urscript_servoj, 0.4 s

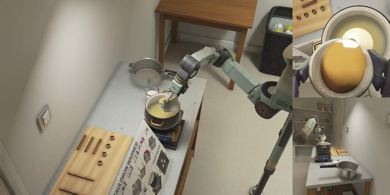R joints 19 108 -60 99 -82 101 88, 654 295 272, 28 23 -93, -1 -97 -24, 91. Torso joints 610. Base. Camera 147 1339 1506, 36 -59 -72, -86 -51 -1
servoj([0.3323, 1.8800, -1.0436, 1.7263, -1.4298, 1.7623, 1.5306])
rq_move(61)
set_torso([0.610])
set_base([0.000, 0.000, 0.0000])

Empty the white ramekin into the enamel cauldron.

servoj([0.3163, 1.8281, -1.0168, 1.6092, -1.3163, 1.7824, 1.5066])
rq_move(85)
set_base([0.000, 0.000, -0.0001])
